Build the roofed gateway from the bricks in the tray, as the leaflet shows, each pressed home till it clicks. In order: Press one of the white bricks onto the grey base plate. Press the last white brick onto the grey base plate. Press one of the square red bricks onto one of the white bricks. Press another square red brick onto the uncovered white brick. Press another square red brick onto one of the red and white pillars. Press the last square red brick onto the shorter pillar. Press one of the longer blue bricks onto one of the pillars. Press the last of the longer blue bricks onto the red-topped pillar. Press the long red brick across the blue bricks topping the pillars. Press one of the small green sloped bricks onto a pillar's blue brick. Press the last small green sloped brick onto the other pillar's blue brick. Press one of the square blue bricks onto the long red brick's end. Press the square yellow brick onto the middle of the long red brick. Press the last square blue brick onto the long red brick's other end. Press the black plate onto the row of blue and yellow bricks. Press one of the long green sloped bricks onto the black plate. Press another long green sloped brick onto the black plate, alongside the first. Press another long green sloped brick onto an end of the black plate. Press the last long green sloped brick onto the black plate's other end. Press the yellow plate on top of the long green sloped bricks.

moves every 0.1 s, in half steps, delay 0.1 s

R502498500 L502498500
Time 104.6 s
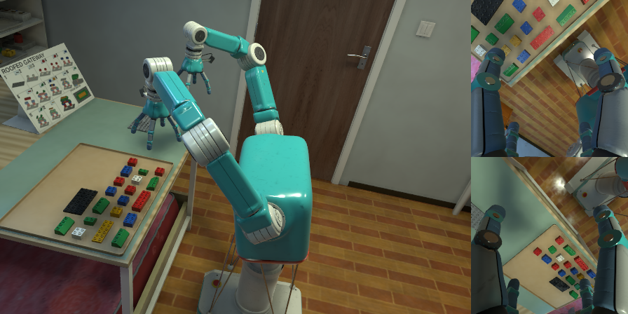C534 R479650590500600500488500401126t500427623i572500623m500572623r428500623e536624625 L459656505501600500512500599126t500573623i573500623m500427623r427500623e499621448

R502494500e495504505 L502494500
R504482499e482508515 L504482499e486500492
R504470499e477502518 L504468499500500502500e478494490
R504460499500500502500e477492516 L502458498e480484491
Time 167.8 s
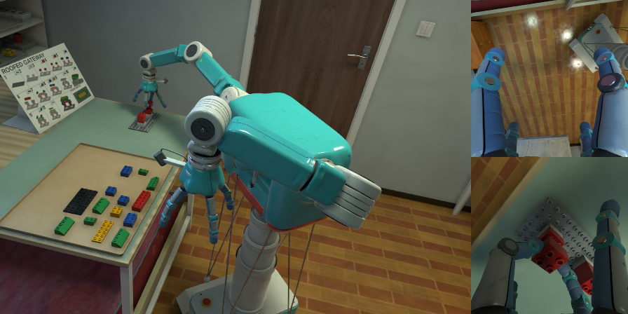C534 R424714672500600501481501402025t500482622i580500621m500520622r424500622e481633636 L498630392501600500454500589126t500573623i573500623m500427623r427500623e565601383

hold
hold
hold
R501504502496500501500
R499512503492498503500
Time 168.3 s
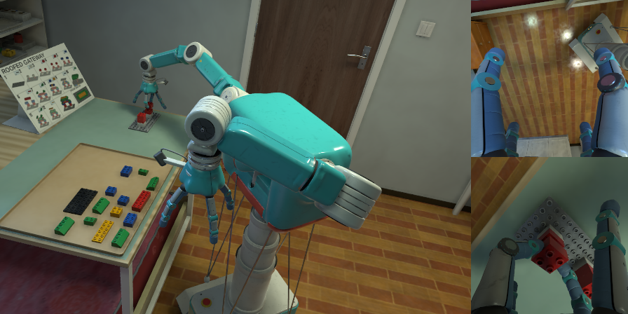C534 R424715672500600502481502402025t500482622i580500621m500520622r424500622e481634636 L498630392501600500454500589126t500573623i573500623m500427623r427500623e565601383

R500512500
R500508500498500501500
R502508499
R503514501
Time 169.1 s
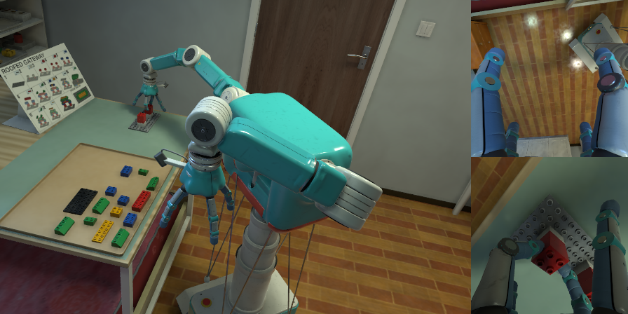C534 R423719672498600498481498402025t500482621i580500621m500521622r424500622e480637636 L498630392501600500454500589126t500573623i573500623m500427623r427500623e565601383

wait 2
R502512499t500510495i502500499m500482492
R502508499t500500501i501500500m500499500
R502504499t500499500m500501500
R502496499t500497500m500502500
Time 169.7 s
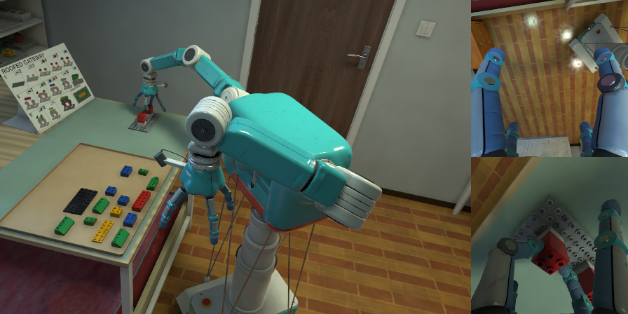C534 R423719672499600498482498402028t500481622i581500620m500522622r425500622e480637636 L498630392501600500454500589126t500573623i573500623m500427623r427500623e565601383

R502474499t500497499m500503500
R501454496t500491500i504500497m500508500r494500497
R503442472t500482501i509500494m500516500r489500494
R507446440t500475502i509500494m500523501r485500491
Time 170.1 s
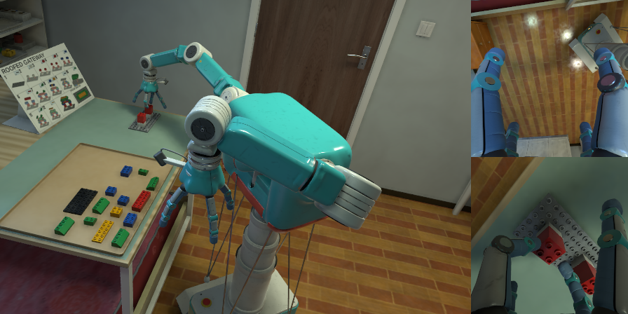C534 R424713671499600498482498402040t500474622i582500619m500527622r422500621e481634636 L498630392501600500454500589126t500573623i573500623m500427623r427500623e565601383

R509462404t500478501i509500493m500521501r488500493
R513484377t500486500i508500493r492500495
R514496362m500507500r494500495
R515498359i507500494r495500496
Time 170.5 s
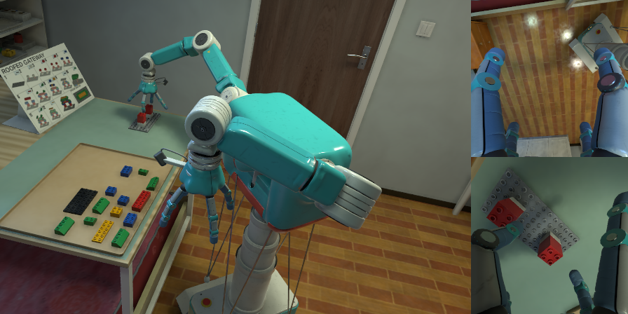C534 R426707649499600499482499402086t500450623i591500613m500549624r408500612e489621636 L498630392501600500454500589126t500573623i573500623m500427623r427500623e565601383

R515500359499498498500t500499500
R514500362
R514500362i502500498
R514500362m500501500
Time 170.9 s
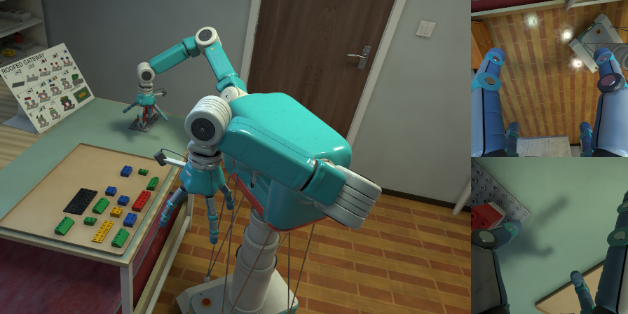C534 R429707619500600499483499401089t500449623i596500609m500551623r404500608e491617636 L498630392501600500454500589126t500573623i573500623m500427623r427500623e565601383

R516500361
R516498361
R514498360i502500498
R514500362500500500500
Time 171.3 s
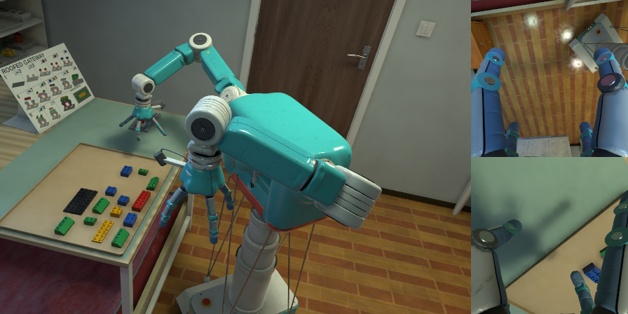C534 R432707589500600499483499401089t500449623i594500610m500551624r404500609e484624635 L498630392501600500454500589126t500573623i573500623m500427623r427500623e565601383

R514500362e420568458
R514498362500498500500e414568441
R514498362e413572426
R517500363e419566411
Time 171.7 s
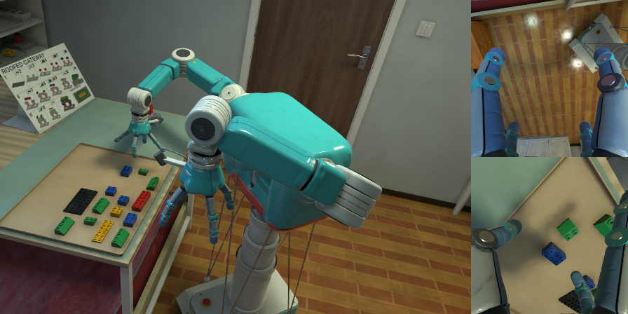C534 R435707559500600500484500401089t500449623i595500610m500551624r404500609e467639626 L498630392501600500454500589126t500573623i573500623m500427623r427500623e566601383

R515500364
R514498362
R515498364
R516498361500498500500
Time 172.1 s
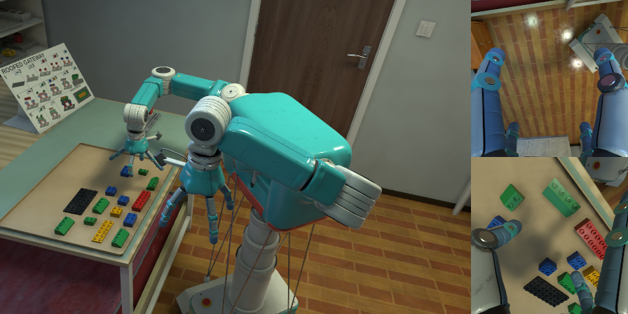C534 R438707529500600500484500401089t500449623i595500610m500551624r404500609e451652605 L498630392501600500454500589126t500573623i573500623m500427623r427500623e566601383

R514500362
R516504366
R514510381
R513518401
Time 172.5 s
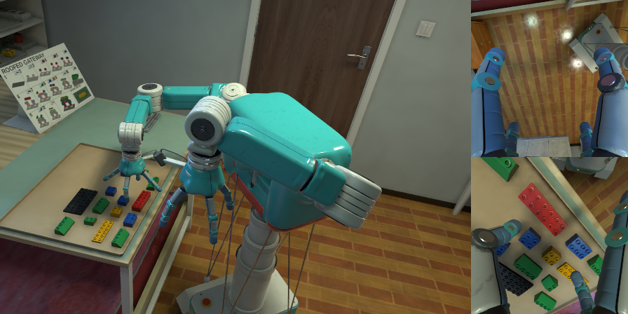C534 R441708500501600500485500401089t500449623i595500610m500551624r404500609e443658576 L498630392501600500454500589126t500573623i573500623m500427623r427500623e566601383

R510520425e505508422
R508520449
R504510473
hold
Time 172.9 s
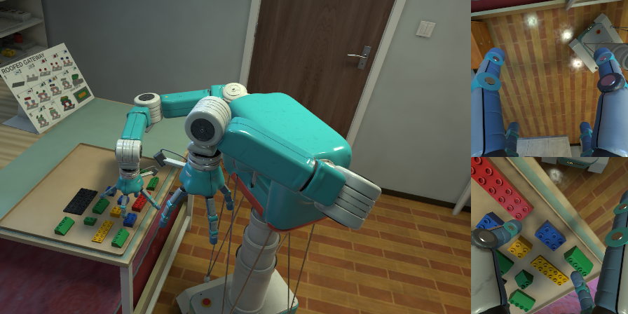C534 R443713485501600500484500401089t500449623i595500610m500551624r404500609e444661558 L498630392501600500454500589126t500573623i573500623m500427623r427500623e565601383

hold
hold
R500530500t500504500i502500498m500497500
R498560501501500502500t500512500m500489500
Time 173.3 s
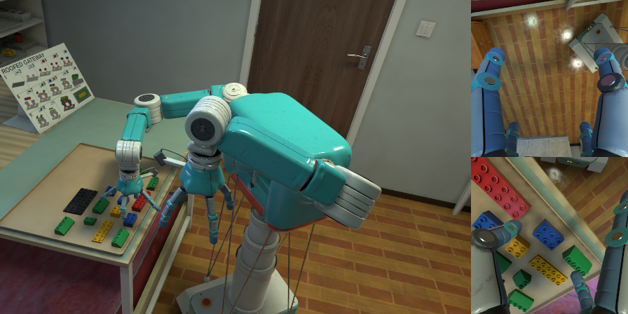C534 R442714485500600499484499401089t500449623i595500610m500551624r404500609e444661558 L498630392501600500454500589126t500573623i573500623m500427623r427500623e565601383

R499562503
R501546502m500489500
R503528501500500500500t500511500m500488500
R503514501t500511500m500488500
